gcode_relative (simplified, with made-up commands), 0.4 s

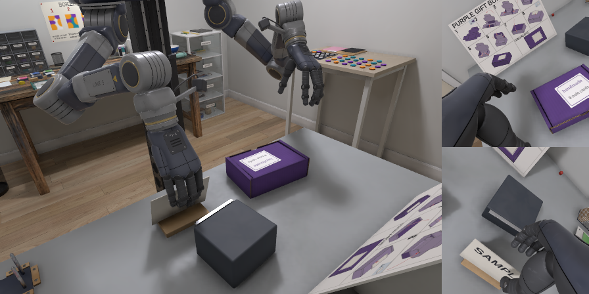R 579 -272 118, -31 -2 -95, 95 4 -31, 50, tips 15 14 124, 21 80 125, 4 79 125, -12 79 122, -27 81 109. L 519 135 197, -2 -22 -97, -99 15 -2, 96, tips 15 12 123, 21 -101 126, 4 -106 125, -13 -107 121, -27 -102 104. Base. Camera 1013 -469 473, -71 50 -50, 59 80 -5

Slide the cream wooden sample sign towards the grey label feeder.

T1 G91 G1 X-3.7 Y-16.1 Z40.1 A0.3 B-4.0 C0.5 S87.8
T1 M100 (thumb) 0.9 -20.9 0.0
T1 M100 (index) 0.1 22.9 0.1
T1 M100 (middle) 0.0 23.1 0.1
T1 M100 (ring) 0.0 23.2 0.1
T1 M100 (little) -0.2 18.4 -4.6
T2 G91 G1 X0.2 Y0.4 Z-0.2
